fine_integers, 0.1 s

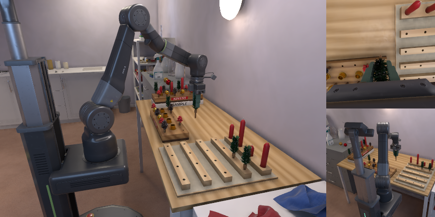R 559 135 195, 0 0 -100, 0 -100 0, 30. Base. Camera 163 -826 550, 20 92 -35, 97 -22 -1
55945,13521,19545,31397,67,31,3032,0,0,0

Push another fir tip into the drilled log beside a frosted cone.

54297,18499,20162,31442,85,-27,2836,-4,11,-1
